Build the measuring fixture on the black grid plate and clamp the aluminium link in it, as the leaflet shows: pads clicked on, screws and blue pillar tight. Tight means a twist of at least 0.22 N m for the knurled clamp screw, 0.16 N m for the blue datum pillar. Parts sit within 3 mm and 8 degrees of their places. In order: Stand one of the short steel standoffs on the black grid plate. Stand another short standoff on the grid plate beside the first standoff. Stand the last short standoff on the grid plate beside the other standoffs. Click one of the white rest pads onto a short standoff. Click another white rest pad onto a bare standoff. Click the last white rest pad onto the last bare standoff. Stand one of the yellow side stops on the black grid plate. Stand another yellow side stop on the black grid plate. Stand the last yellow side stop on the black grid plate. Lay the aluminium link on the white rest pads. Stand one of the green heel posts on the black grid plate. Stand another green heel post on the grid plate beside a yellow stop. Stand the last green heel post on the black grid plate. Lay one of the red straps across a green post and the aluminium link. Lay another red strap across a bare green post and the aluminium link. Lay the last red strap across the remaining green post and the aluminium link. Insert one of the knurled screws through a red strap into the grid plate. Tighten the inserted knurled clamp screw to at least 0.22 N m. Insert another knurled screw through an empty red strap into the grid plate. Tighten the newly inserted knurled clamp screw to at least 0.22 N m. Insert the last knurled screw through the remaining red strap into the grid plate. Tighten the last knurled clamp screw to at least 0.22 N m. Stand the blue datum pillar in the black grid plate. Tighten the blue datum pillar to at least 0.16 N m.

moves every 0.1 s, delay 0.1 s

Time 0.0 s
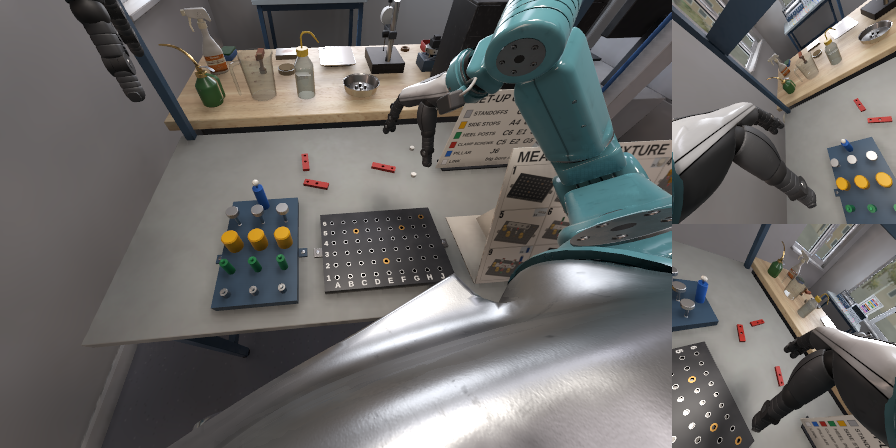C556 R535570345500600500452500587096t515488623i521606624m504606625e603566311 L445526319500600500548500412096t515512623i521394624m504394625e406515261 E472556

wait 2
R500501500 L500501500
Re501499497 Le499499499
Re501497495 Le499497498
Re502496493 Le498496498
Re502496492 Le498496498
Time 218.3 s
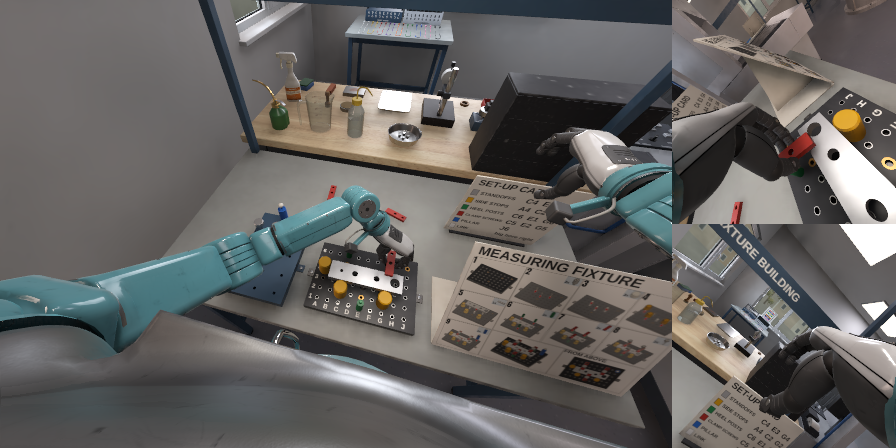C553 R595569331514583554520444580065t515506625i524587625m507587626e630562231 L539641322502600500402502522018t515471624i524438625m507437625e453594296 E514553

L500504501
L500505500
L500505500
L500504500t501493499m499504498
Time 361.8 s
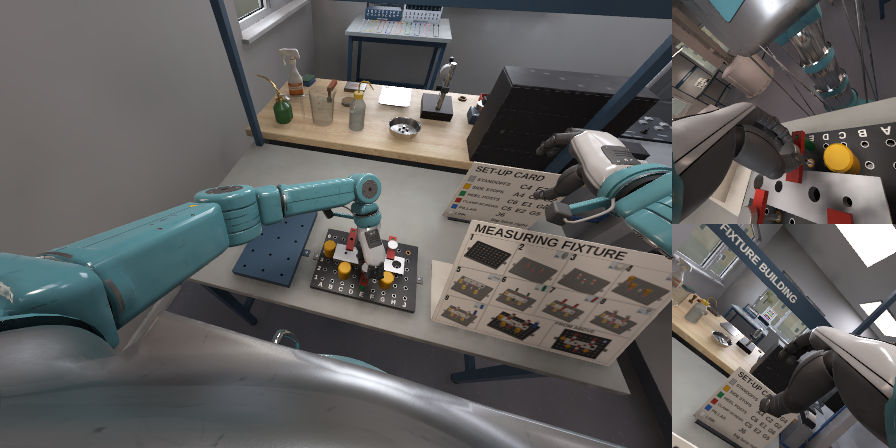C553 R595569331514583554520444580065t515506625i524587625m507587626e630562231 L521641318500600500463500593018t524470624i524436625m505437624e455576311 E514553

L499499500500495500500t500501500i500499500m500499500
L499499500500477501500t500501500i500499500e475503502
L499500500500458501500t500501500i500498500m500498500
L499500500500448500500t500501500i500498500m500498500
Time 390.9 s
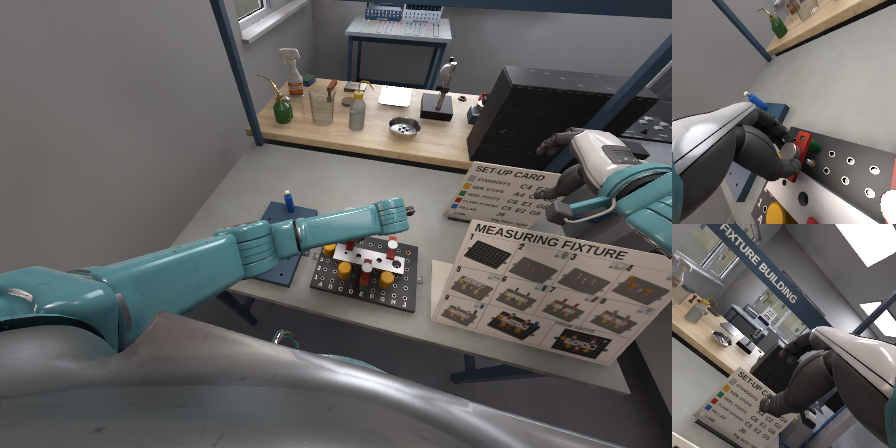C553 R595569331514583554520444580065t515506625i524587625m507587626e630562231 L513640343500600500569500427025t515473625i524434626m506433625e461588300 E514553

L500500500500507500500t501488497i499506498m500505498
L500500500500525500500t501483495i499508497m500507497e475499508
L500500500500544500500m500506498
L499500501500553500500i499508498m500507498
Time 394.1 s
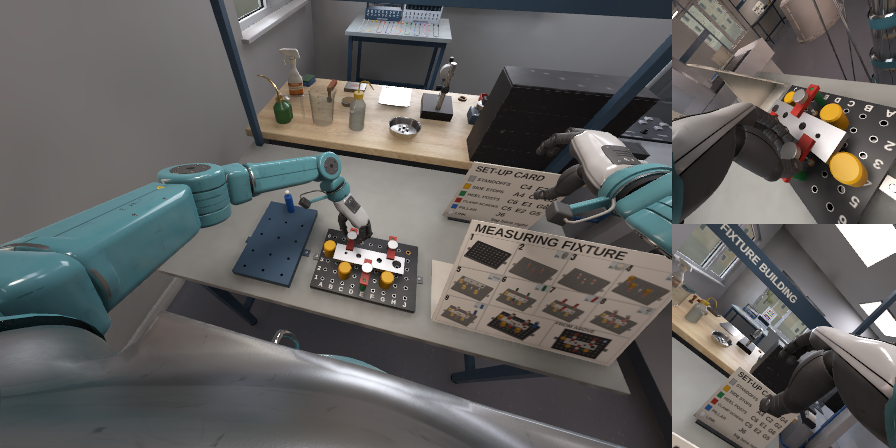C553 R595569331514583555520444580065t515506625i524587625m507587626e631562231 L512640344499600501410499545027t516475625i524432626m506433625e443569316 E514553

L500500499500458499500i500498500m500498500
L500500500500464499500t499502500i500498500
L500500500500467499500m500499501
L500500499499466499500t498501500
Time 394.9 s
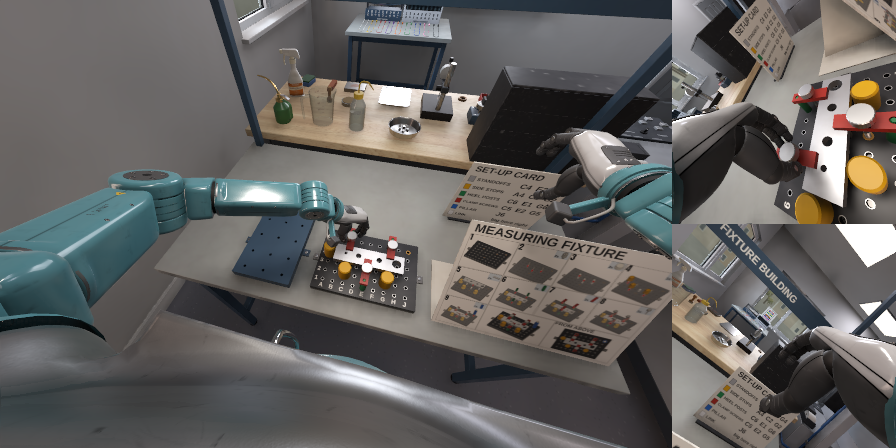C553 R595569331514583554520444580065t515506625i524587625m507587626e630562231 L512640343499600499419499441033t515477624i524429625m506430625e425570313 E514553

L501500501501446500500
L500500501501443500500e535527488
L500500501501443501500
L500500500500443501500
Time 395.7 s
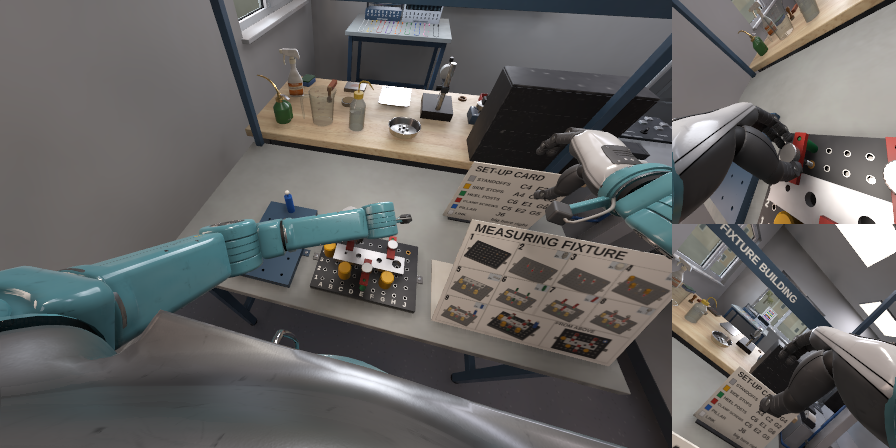C553 R595569331514583554520444580065t515506625i524587625m507587626e630562231 L512640344501600500560499420033t515477624i524429625m506430625e455588302 E514553

hold
hold
hold
L500500500500501500500t500496500i499505500m500505500
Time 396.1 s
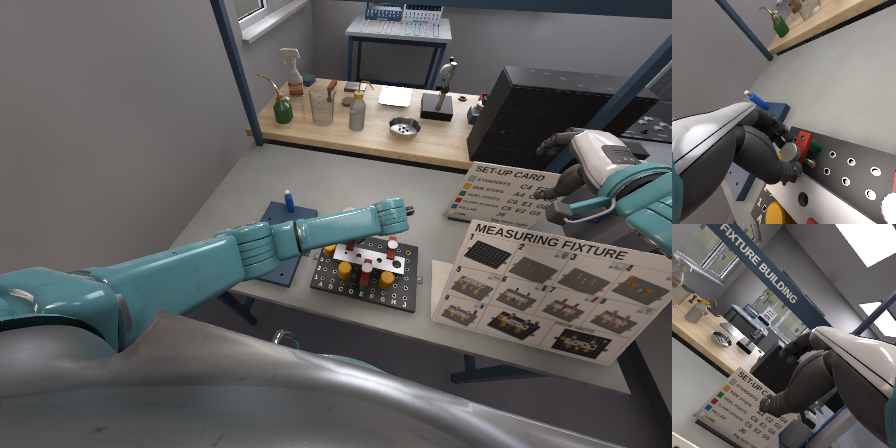C553 R595569331514583554520444580065t515506625i524587625m507587626e631562231 L512640343500600500570500428033t515477624i524429625m506430625e462588300 E514553

hold
L500501500500502500500t500496500i500505500m500505500
Lt500496500i500505500m500505500
L500500500499503500500t500499500i500501500m500501500
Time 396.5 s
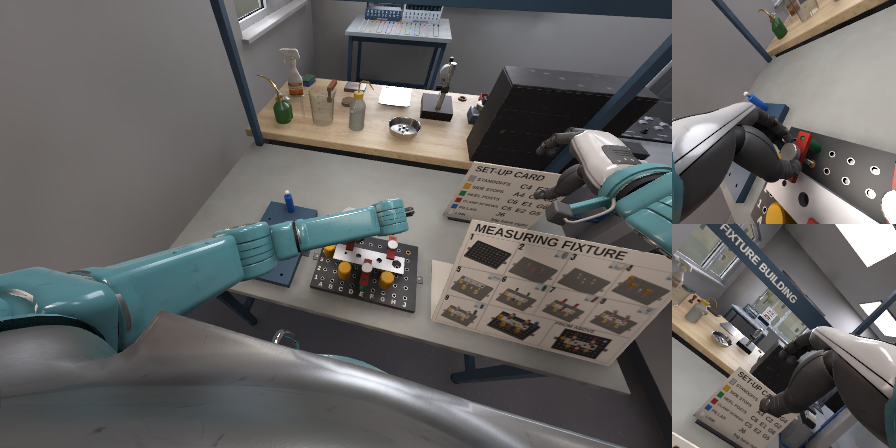C553 R595569331514583554520444580065t515506625i524587625m507587626e630562231 L512640343500600501568500427025t515474624i524434626m506434626e461588300 E514553

L500500500499507500500t500493498i499503498m500503498
L500501500500525500500t501487497i499506498m500506497e475499508
L500501500500544500500t501485496i499507498m500507497
L500500500500553500500i499507498m500508497
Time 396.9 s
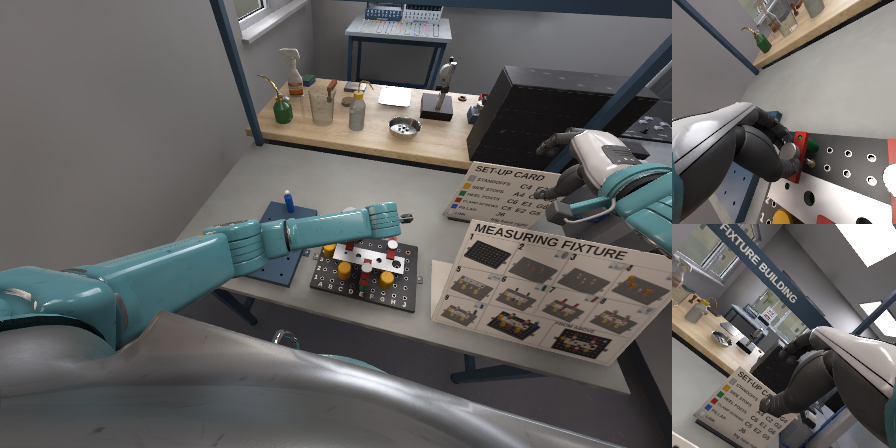C553 R595569331514583555520444580065t515506625i524587625m507587626e630562231 L512640343500600500539500408022t516473624i524435625m506435625e451588303 E514553

L500500500500555499500t500486496i499507498e448487513
L500500500499556499500
L500500500499556500500
L500500500499556500500e466473512
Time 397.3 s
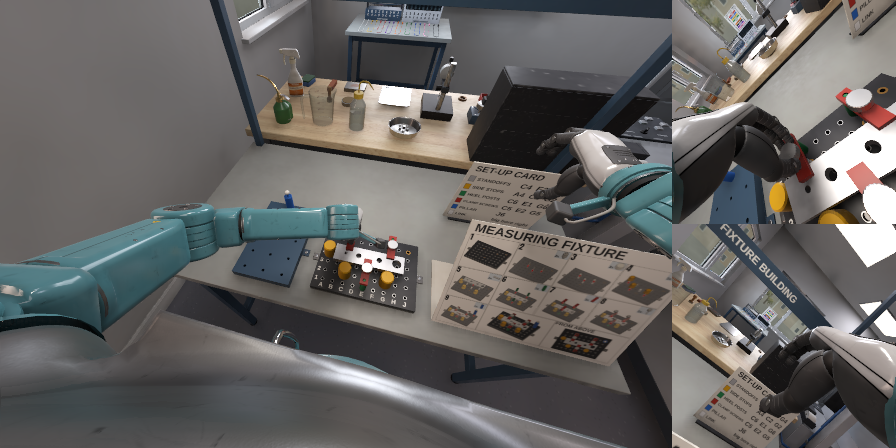C553 R595569331514583555520444580065t515506625i524587625m507587626e630562231 L512640343499600500461500408022t516472624i524436625m507435625e431581308 E514553

L500501499499555499500
L500501499499547499500e488466517
L500500499499539499500
L499500500499534500500
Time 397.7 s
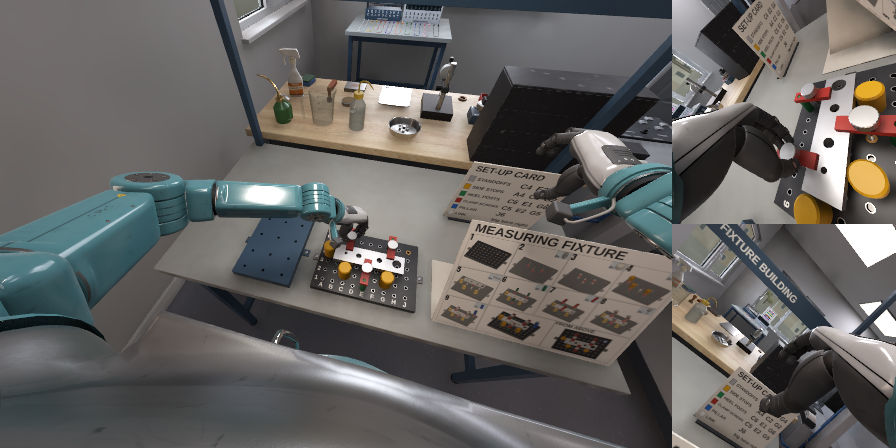C553 R595569331514583554520444580065t515506625i524587625m507587626e631562231 L513640343499600500414499449022t515472624i524436625m507435625e425571312 E514553

L499500500500532500500
L500500501500531500500
L500500501500531500500
L500500501500533500500
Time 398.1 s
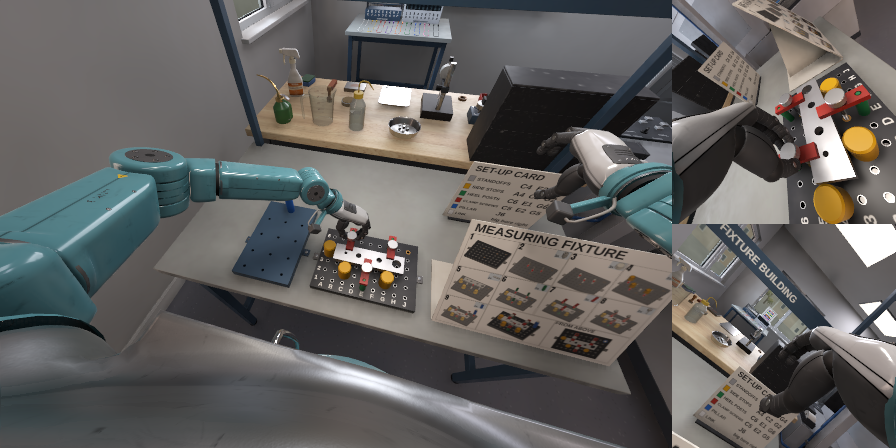C553 R595568331514583555520444580065t515506625i524587625m507587626e630562231 L512640343499600500400499499022t516472624i524436625m507435625e430564317 E514553

L500500501500541500500e529519495
L500500500500548500500
L500500500499547500500
L500500500499542500500
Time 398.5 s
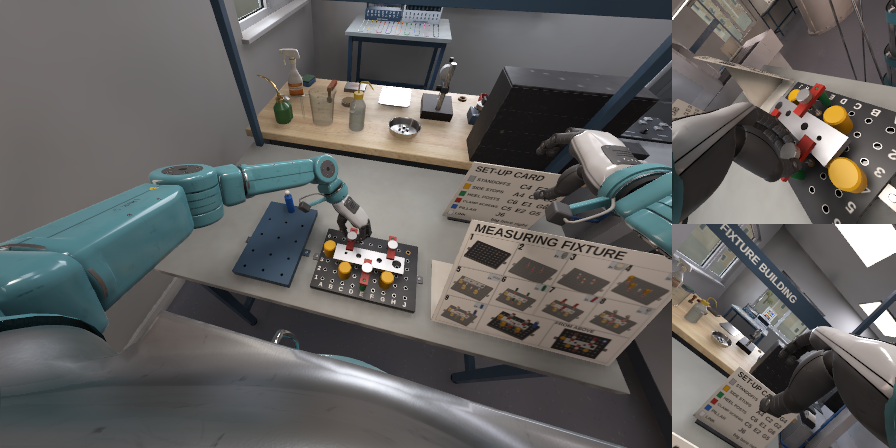C553 R595569331514583554520444580065t515506625i524587625m507587626e630562231 L512640343500600500419500558022t516472624i524435625m507435625e446569316 E514553

L500500500500536500500
L500500500501522500500
hold
hold
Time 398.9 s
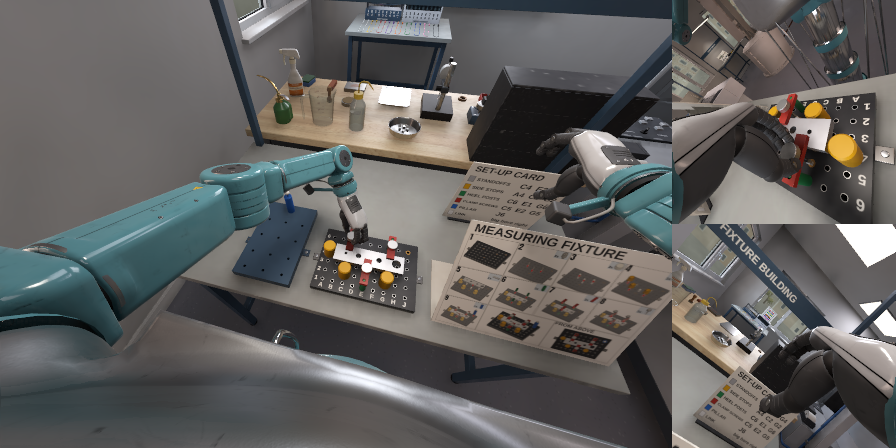C553 R595569331514583554520444580065t515506625i524587625m507587626e630562231 L512640343501600500442500582022t516472624i524435625m507436625e460568314 E514553

L500500500
Lt499490498i499505499m500505499
L500500500500499500500t500497500i500501500m500501500
L500500500500494500500t500501500i500499500m500499500
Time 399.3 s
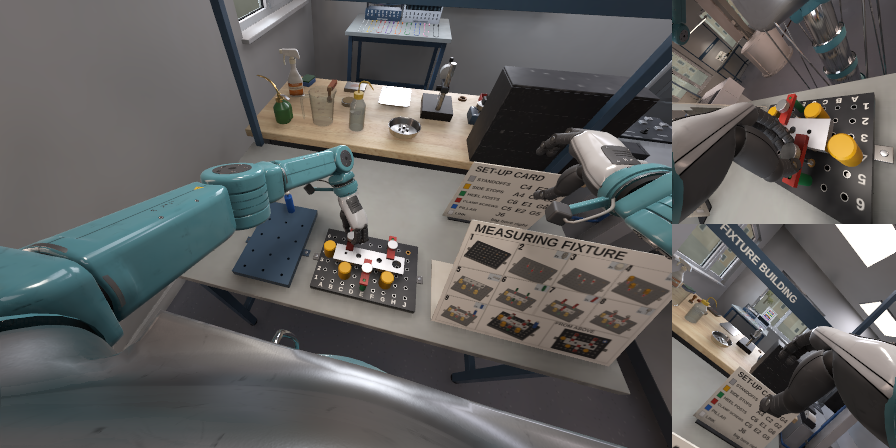C553 R595569331514583554520444580065t515506625i524587625m507587626e630562231 L512640343500600500442500582023t516473624i524435625m507435625e461568314 E514553

L500501500500480501500t500501500i500499500m500499500
L500501500500467501500t500501500i500498500m500498500e449505506
L499500500500459500500t500502500i500498500m500497500
L499500500500454499500i500498500
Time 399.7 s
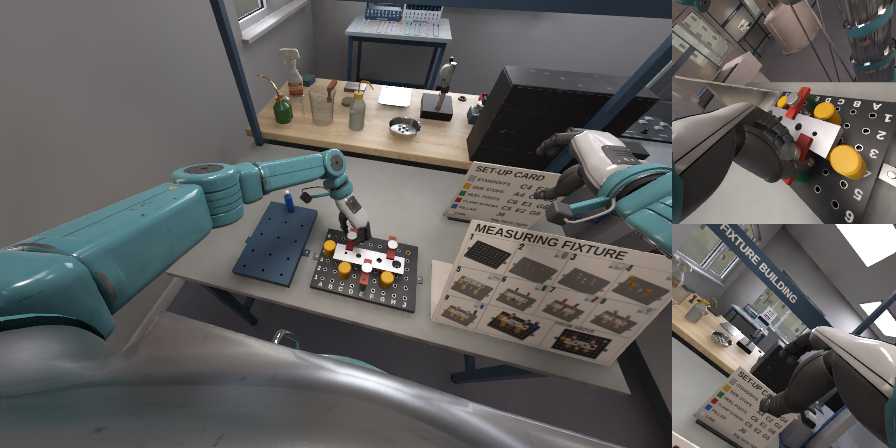C553 R595569331514583554520444580065t515506625i524587625m507587626e630562231 L512640343499600501418498558027t516475624i524433625m507433625e449569315 E514553

L500500500500453499500
L500499499500457499500i500499500m500498500e466490499
L500499499500463499500i500499500
L500500499500466499500i500499500e484497498
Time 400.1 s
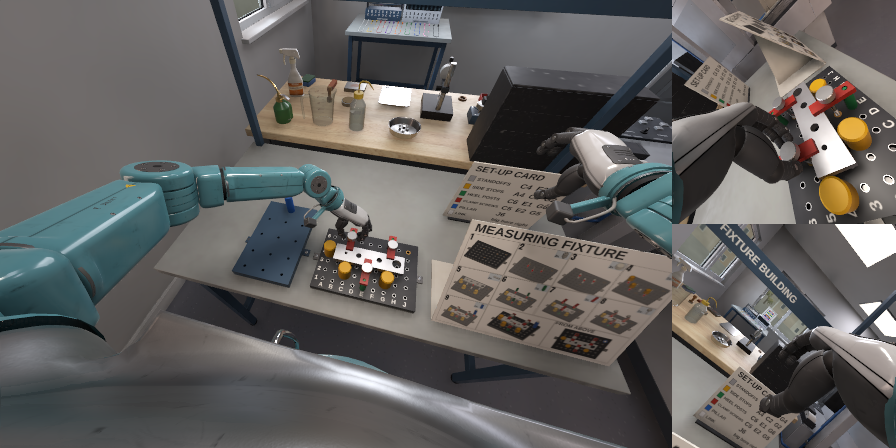C553 R595569331514583555520444580065t515506625i524587625m507587626e630562231 L512640343499600500400499491031t516476624i524431625m507430625e428566315 E514553

L501500499500466499500t499500500i500499500
L501500500500465499500t499501500
L501500501500465499500
L500500501500459500500i500499500
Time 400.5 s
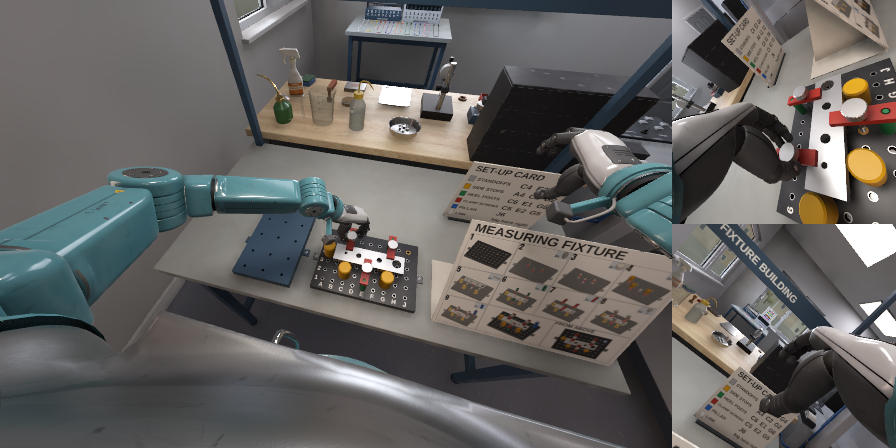C553 R595569331514583554520444580065t515506625i524587625m507587626e630562231 L512640343500600499416499445032t515477624i524430625m507430625e425572312 E514553

L500500501501451500500
L500500501501445500500
L500500501501443500500e537525488
L500500500501443501500
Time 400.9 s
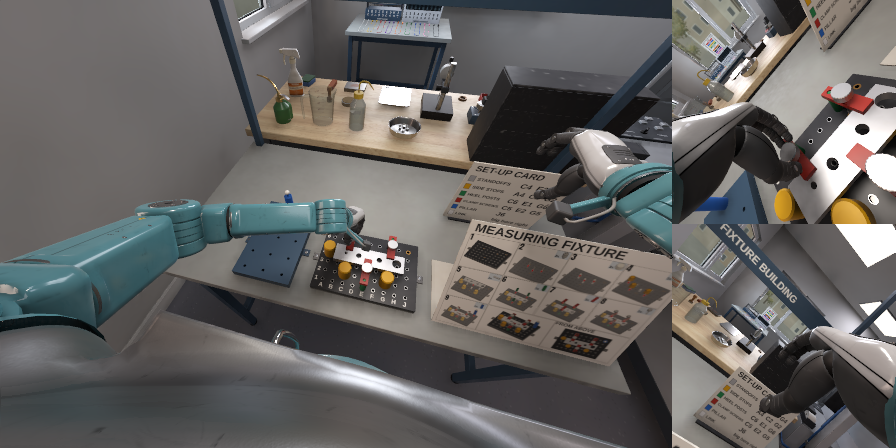C553 R595569331514583554520444580065t515506625i524587625m507587626e630562231 L512640343501600499477500403033t515477624i524429625m507430625e434584306 E514553

L500500500500443501500
L500500499500443501500e556511487
L500500499500444501500
L501501498500458502500
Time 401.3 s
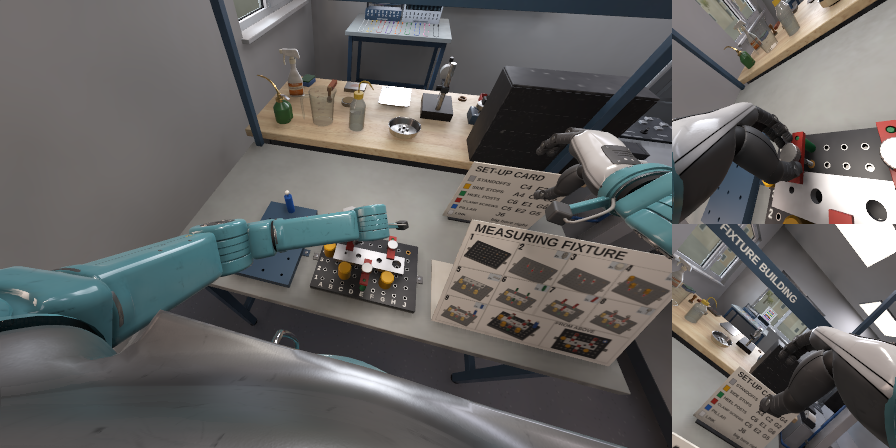C553 R595569331514583554520444580065t515506625i524587625m507587626e630562231 L512640344502600500556499417033t515477624i524429625m507430625e456589301 E514553

L500501497499480502500
hold
L499500500
Lt500499500i500501500m500501500
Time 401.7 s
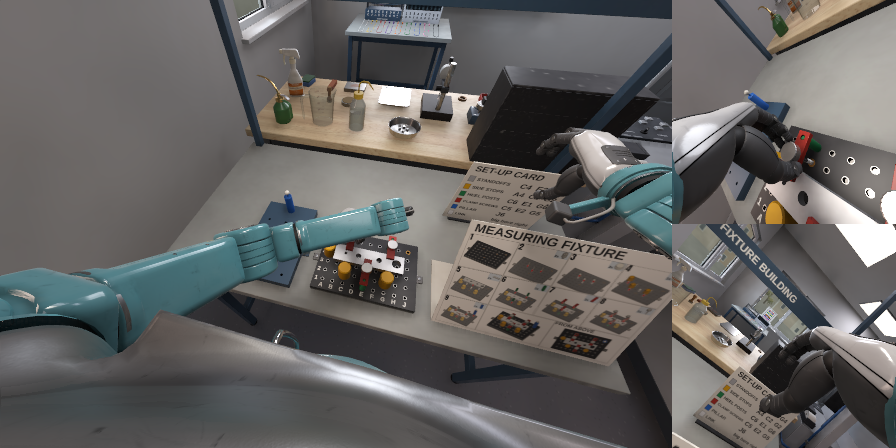C553 R595569331514583554520444580065t515506625i524587625m507587626e631562231 L512640343500600500570500428033t515477624i524429625m507430625e462588299 E514553

Lt500495500i500505500m500505500
L501500500500501500500
Lt500495500i500505500m500505500
L500500500500502500500t500501500i499501500m500501500
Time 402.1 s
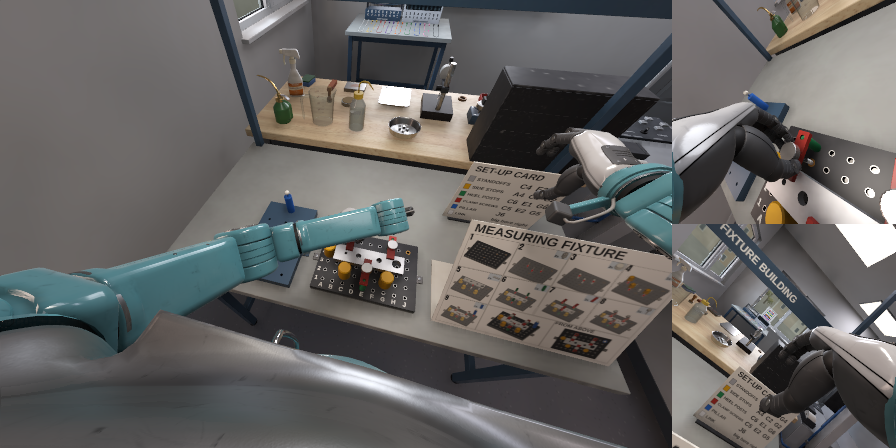C553 R595569331514583554520444580065t515506625i524587625m507587626e630562231 L512640343500600500569500428026t515474624i524433626m507433626e462588299 E514553

L500500500500503500500t500494499i499503499m500503499
L500500500500503500500t501488497i499506498m499506497
L500500500500517500500t501484496i499508498m499507497
L500500501500537500500i499507498e462499511
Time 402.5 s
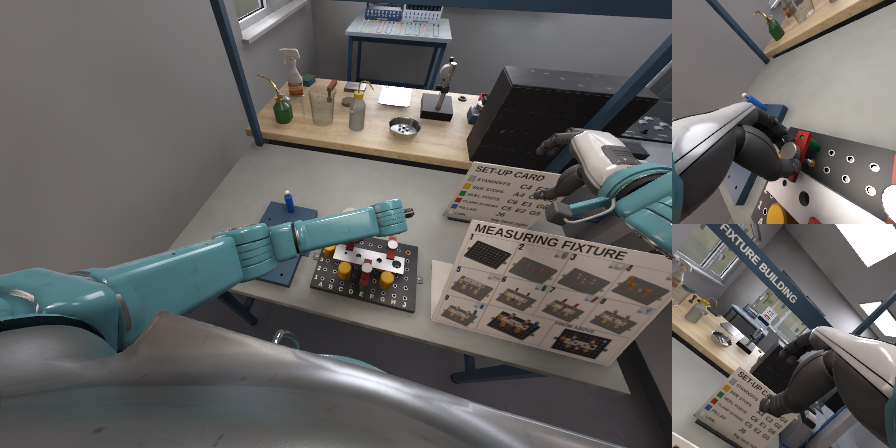C553 R595569331514583554520444580065t515506625i524587625m507587626e630562231 L512640343500600500560500420022t515472624i524435625m506435625e458589300 E514553

L500500501500551500500i499507498m500508497
L500500501500555500500
L500500500500556499500t501485496m500507498e449483513
L500500500499556499500
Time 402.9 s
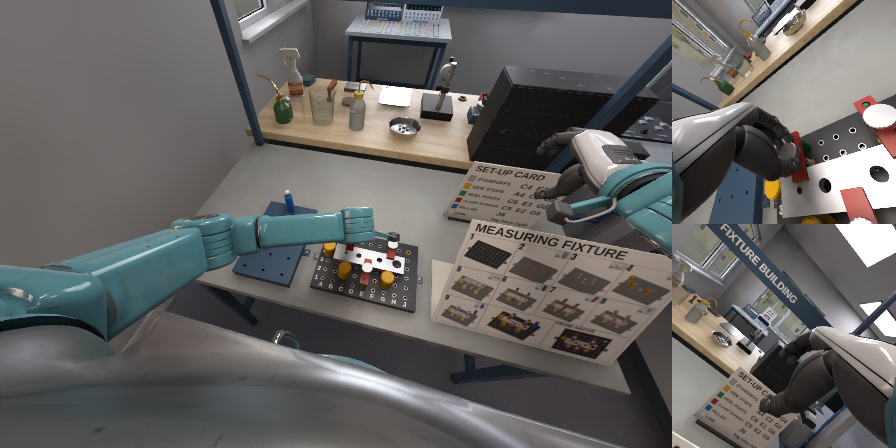C553 R595569331514583555520444580065t515506625i524587625m507587626e631562231 L513640343499600500498500400022t515472624i524435625m506435625e443587304 E514553

L500501500499556500500
L500501500499556500500e472471514
L500501500499550499500
L500501500499541499500e495467516
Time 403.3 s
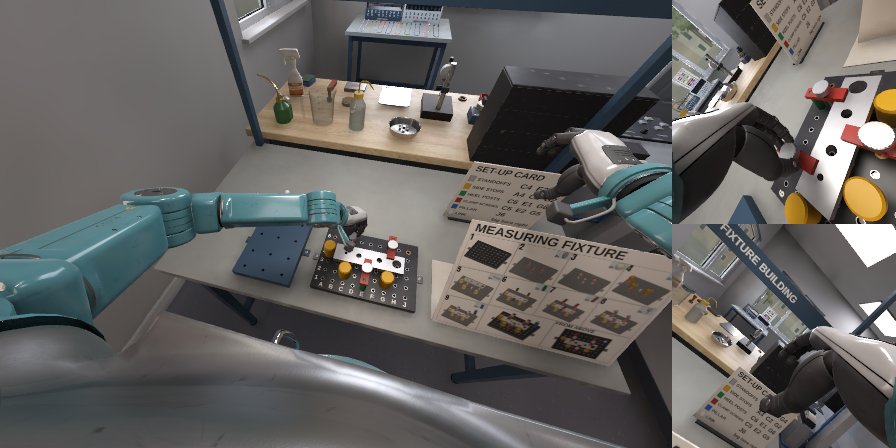C553 R595569331514583554520444580065t515506625i524587625m507587626e631562231 L512640343499600500421499439022t516472624i524435625m506435625e425573311 E514553

L500501500499535499500
L500501500500533500500
L500500501500532500500
L500500501500532500500t500485496
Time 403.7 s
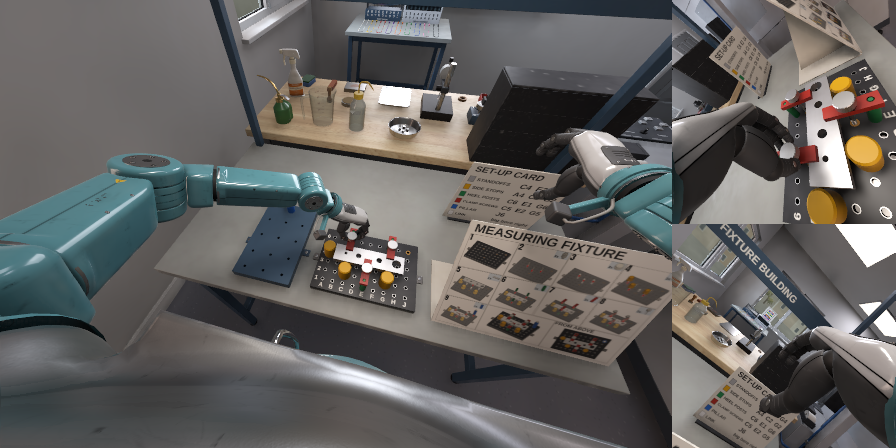C553 R595569331514583555520444580065t515506625i524587625m507587626e630562231 L512641343499600500402499478022t516472624i524435625m506435625e427565315 E514553

L500500501500533500500
L500500501500539500500e526520496
L500501501499547500500
L501501500499548500500t498485495
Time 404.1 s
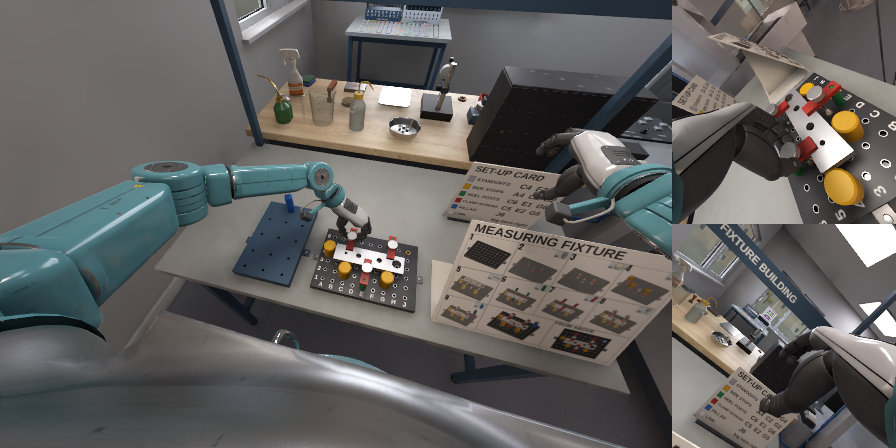C553 R595569331514583554520444580065t515506625i524587625m507587626e631562231 L512641344500600500408500539022t516472624i524435625m506435625e439570315 E514553

L501500500500544500500
L501500500500539500500
L501500499500526500500
L501500499500511501500
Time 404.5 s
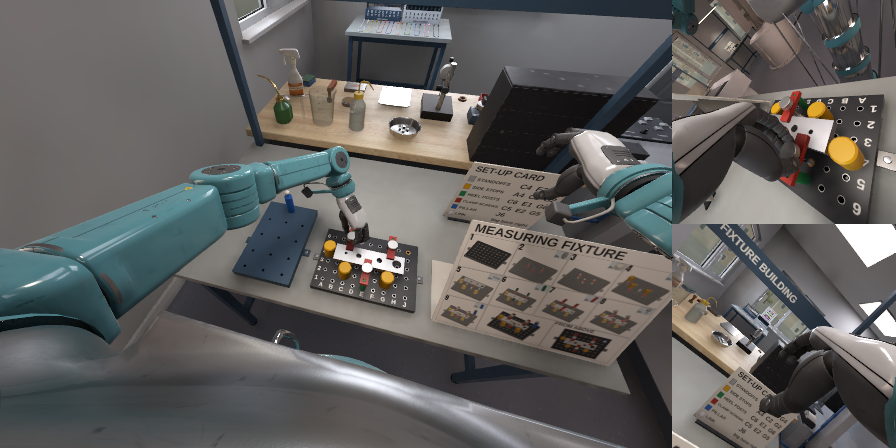C553 R595569331514583554520444580065t515506625i524587625m507587626e630562231 L512641344501600500441501581022t516472624i524435625m506435625e460568314 E514553

hold
hold
L501500499500499501500t498487497i499506499m500506498
L501500499500496501500t499495499i500502500m500502499
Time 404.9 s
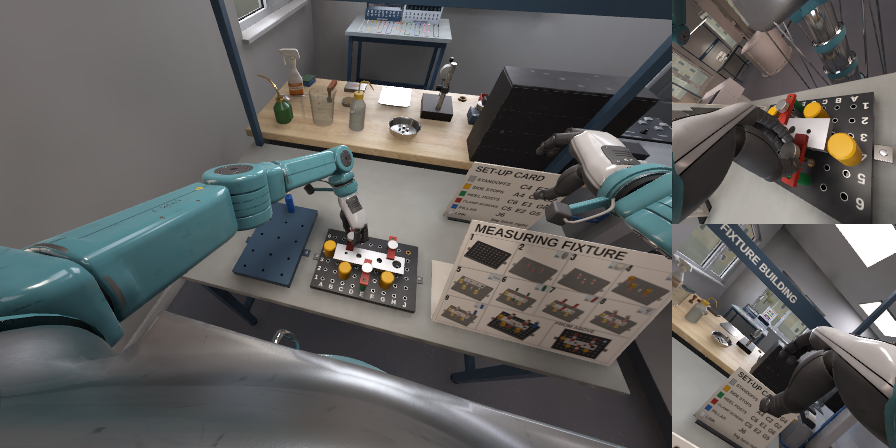C553 R595569331514583554520444580065t515506625i524587625m507587626e630562231 L512641343500600500442500581022t516472624i524435625m506435625e462568314 E514553

L500500500500482500500t501500500i500499500m500499500
L500501500500468500500t500501500i500498500e448506506
L499500500500460500500t500501500i500498500m500498500
L499501500500456500500t500502500i500498500m500498500
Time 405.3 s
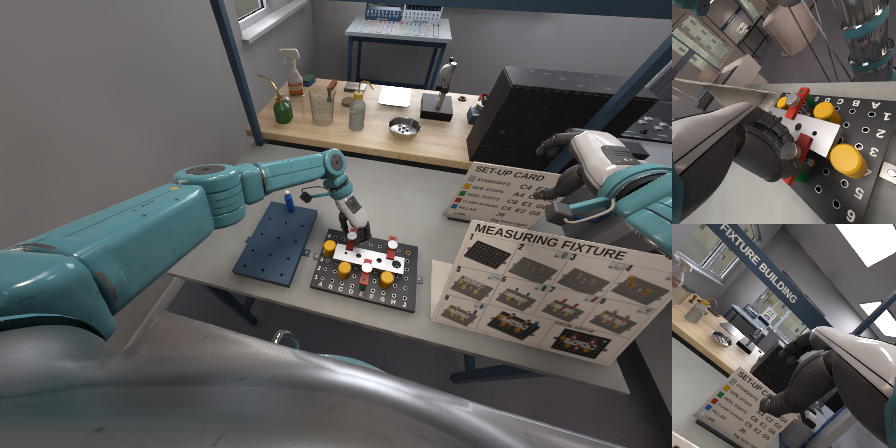C553 R595569331514583554520444580065t515506625i524587625m507587626e630562231 L513641344499600501420499560026t515474624i524433625m506434625e450569315 E514553

L499500500500453500500t501502500i500497500m500497500
L500500499500457499500m500496500
L500499499500462499500t500501500
L500500500500465499500t499501500
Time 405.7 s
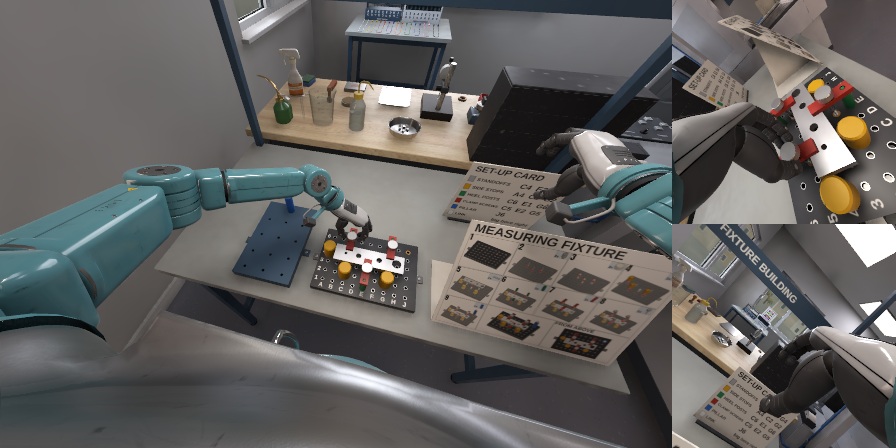C553 R595569331514583555520444580065t515506625i524587625m507587626e630562231 L512641343499600500400499494031t516476624i524430625m506430625e429568314 E514553

L500500500500466499500
L500501499499465499500i499499500m501500500
L501500499500464500500
L500500500500459500500
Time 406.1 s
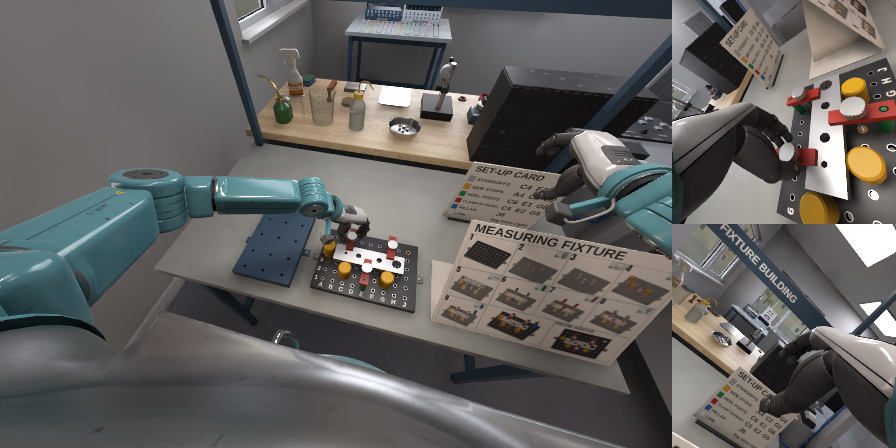C553 R595569331514583554520444580065t515506625i524587625m507587626e630562231 L512641343499600499415499447033t515477624i524429625m507429625e425572312 E514553

L500500501501451500500
L500500502501445500500
L500499502501443500500
L500500501501443501500e545521489
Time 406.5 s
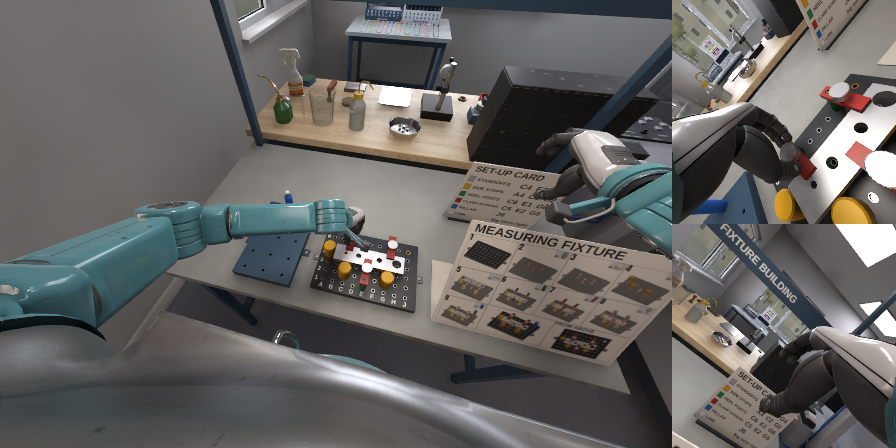C553 R595569331514583554520444580065t515506625i524587625m507587626e630562231 L512640343501600499475500403033t515477624i523429625m507429625e434585305 E514553

L500501500500443501500
L500500500500443501500
L500500498500444501500e558504487
L500500498500456502500
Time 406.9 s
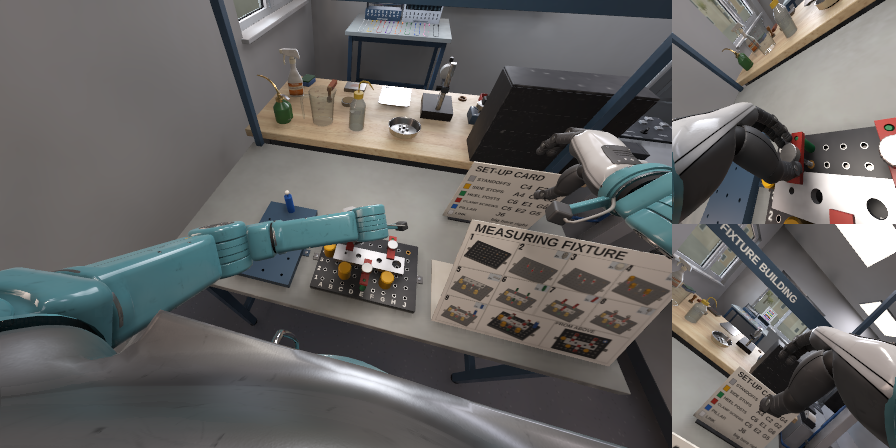C553 R595569331514583554520444580065t515506625i524587625m507587626e630562231 L512640344502600500554499416033t515477624i523429625m507429625e455589300 E514553

L500501498500478502500
hold
hold
L500500500499500500500
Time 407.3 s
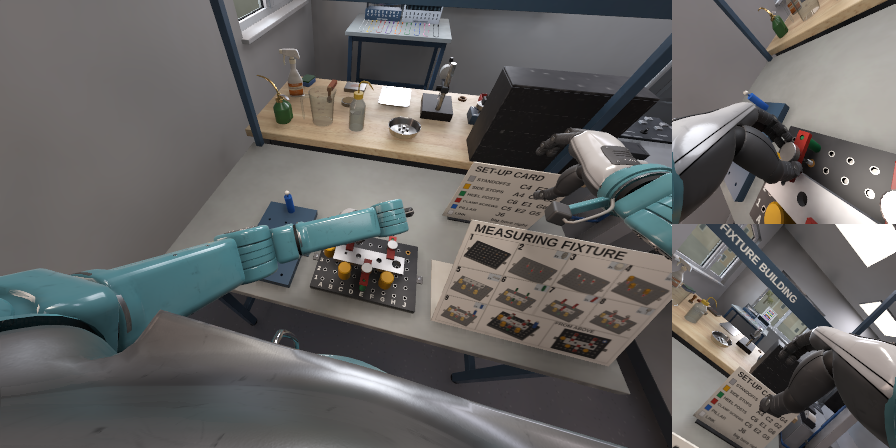C553 R595569331514583554520444580065t515506625i524587625m507587626e630562231 L512641343500600501569500428033t515477624i523429625m507429625e462589299 E514553

hold
hold
Lt500495500i500505500m500505500
L500500500500501500500
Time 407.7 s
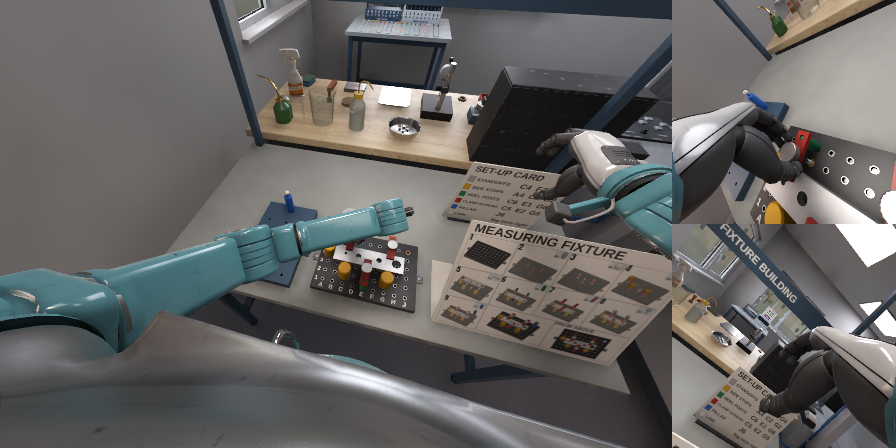C553 R595569331514583554520444580065t515506625i524587625m507587626e630562231 L512641343500600500569500428033t515477624i523429625m507429625e462589299 E514553

Lt500495500i500505500m500505500
L500500500500502500500t500501500i500505500m500505500
L500500500500503500500t500497499i500502499m500502499
L500500500500507500500t501490498i500504499m499504498
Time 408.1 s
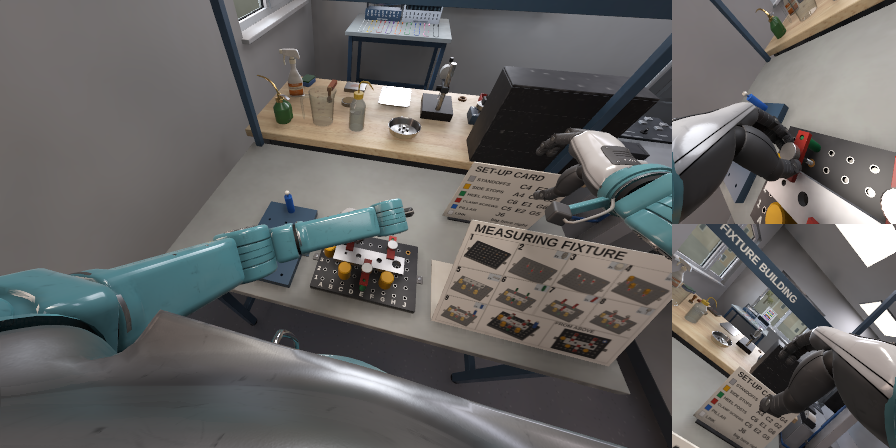C553 R595569331514583554520444580065t515506625i524587625m507587626e630562231 L512641343500600500567500426025t515474625i524435626m507435626e461589299 E514553

L500500500500525500500t501484496i499505498m499506497
L500500500500544500500t501484495i499506498
L500500500500553500500t501484495i499507498m500508497e447493514
L500500501500555500500
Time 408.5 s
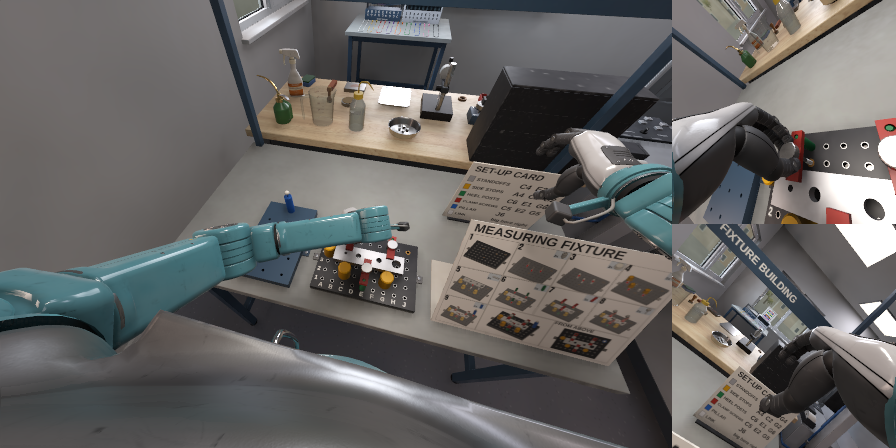C553 R595569331514583555520444580065t515506625i524587625m507587626e630562231 L513641343500600500520500402022t516472624i524435625m506435625e446588303 E514553

L500499501500556500500t500485496
L500499501499556499500e455477513
L500500500499556499500
L500500500499555499500
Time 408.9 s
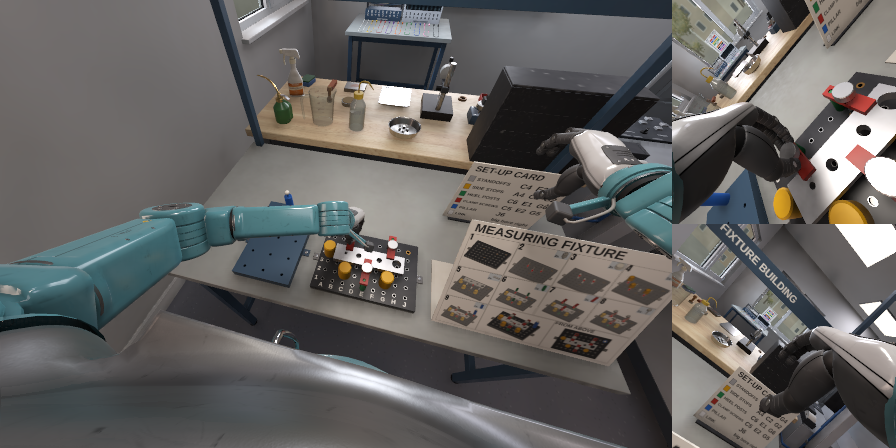C553 R595569331514583555520444580065t515506625i524587625m507587626e631562231 L513641343499600500443500418022t516472624i524435625m506435625e428580308 E514553

L500499500499548499500e488466518
L500499500499539499500
L500499500500535500500
L500499501500534500500
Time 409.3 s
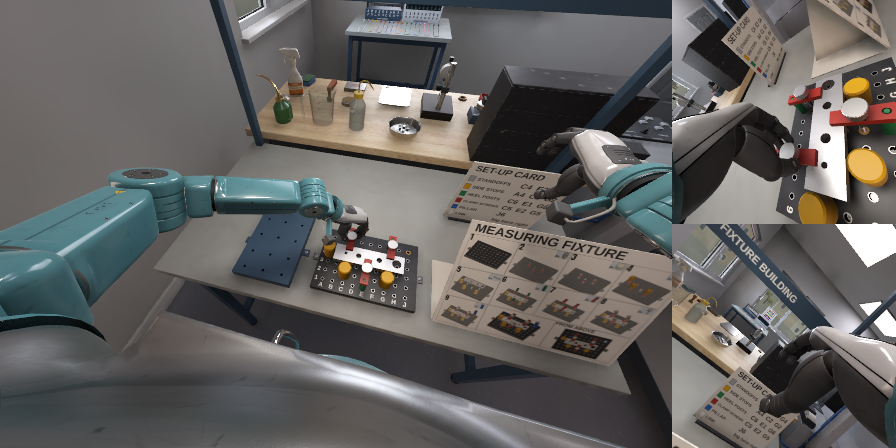C553 R595569331514583554520444580065t515506625i524587625m507587626e630562231 L512640343499600500406499467022t515472624i524435625m506435625e426567314 E514553

L500499501500533500500
L500499501500532500500
L500499501500536500500
L501499501499545500500
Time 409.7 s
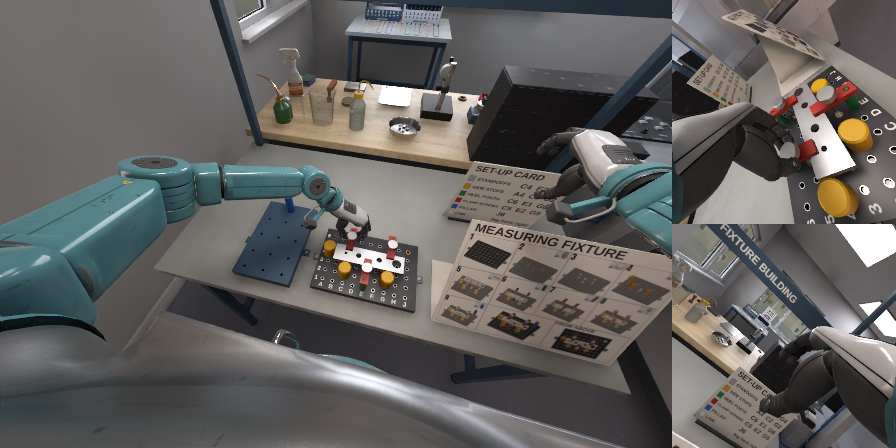C553 R595569331514583554520444580065t515506625i524587625m507587626e630562231 L512640343499600501400499508022t516472624i524435625m506435625e430566316 E514553

L501499500499549500500
L501499500499546499500
L501499500500541500500
L501498499500532500500t498485496m500507498
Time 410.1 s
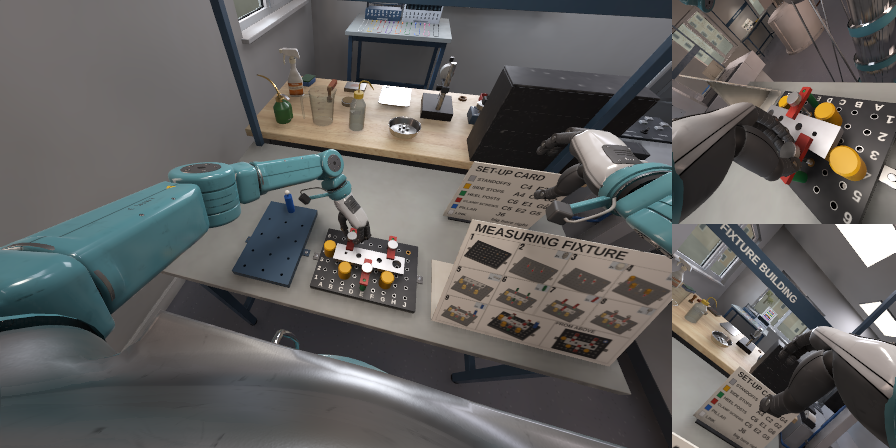C553 R595569331514583554520444580065t515506625i524587625m507587626e630562231 L512641344501600500431500572022t517472624i524435625m506435625e454568315 E514553

L501498499500517501500
hold
hold
hold
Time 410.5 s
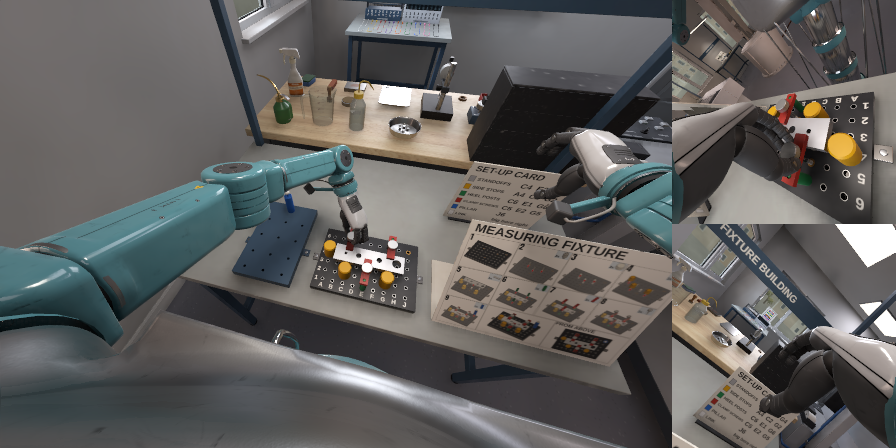C553 R595569331514583554520444580065t515506625i524587625m507587626e630562231 L512640343500600500442500582022t516472624i524435625m506435625e461567314 E514553

L501499499500499500500t499492498i499504499m500504499
L501499500500496500500t500499500i500501500m500501500
L500499500500483500500t500501500i500499500m500499500
L500500500500468501500t500501500i500498500m500498500e450503506
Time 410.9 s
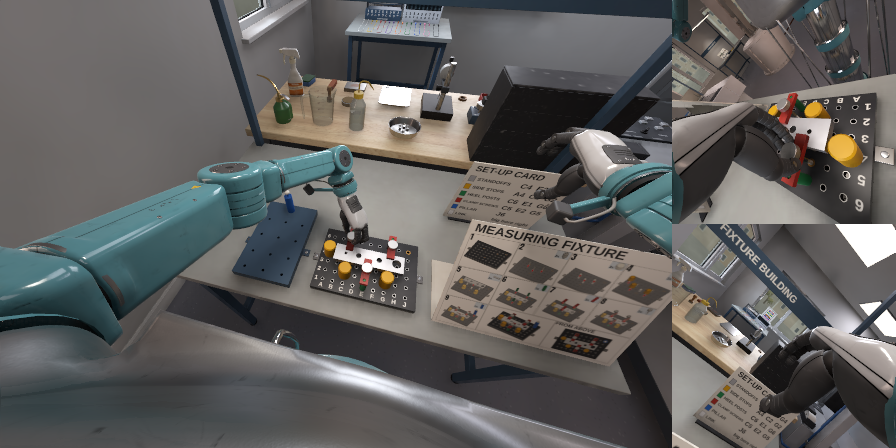C553 R595569331514583554520444580065t515506625i524587625m507587626e630562231 L513640343500600500438500579024t517473625i524434625m506435626e460568314 E514553

L499500500500460500500t500501500i500498500m500497500
L499500499500456500500t501502500i500498500m500497500
L499500499500453500500t501503500i500497500m500497500
L500500499500457499500m500497500e465491500
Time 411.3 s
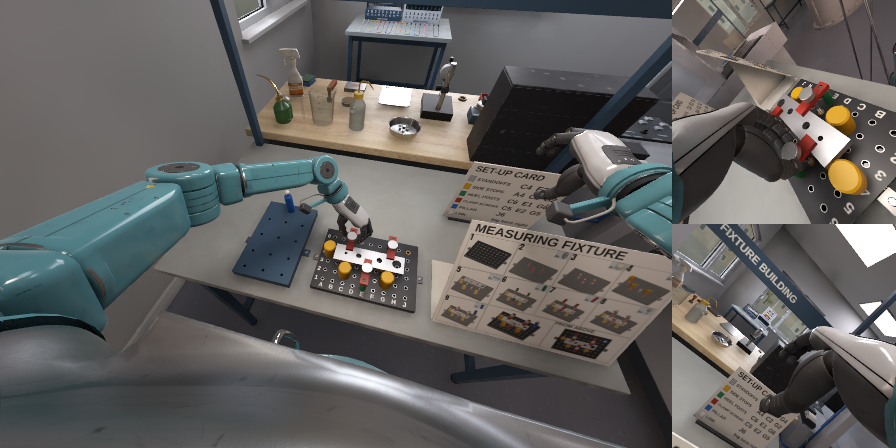C553 R595569331514583555520444580065t515506625i524587625m507587626e631562231 L512640344498600501405498531029t517475625i524431625m506431626e439569316 E514553

L500500499500463498500t499501500
L499501499500467499500e483495499
L500501499499468499500
L500500499499467499500
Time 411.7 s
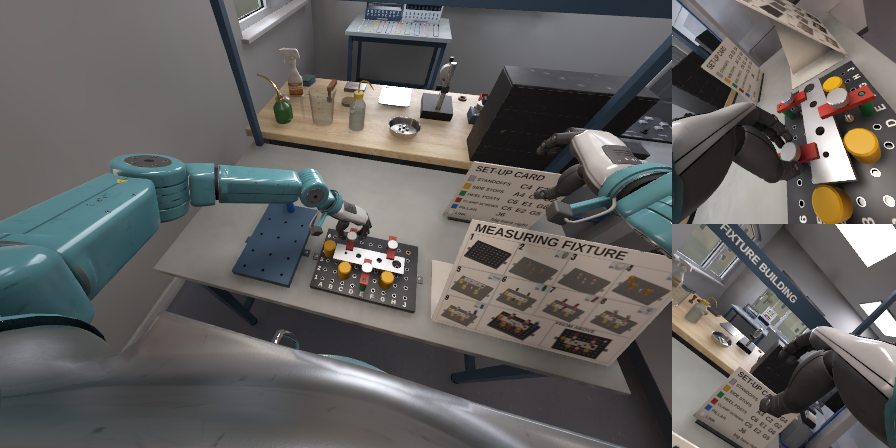C553 R595569331514583554520444580065t515506625i524587625m507587626e630562231 L512640343499600500404499472033t516477625i524429625m506429626e426566315 E514553

L501499500500466500500t499500500
L500500501500464500500
L500500501501456500500
L500500501501448500500
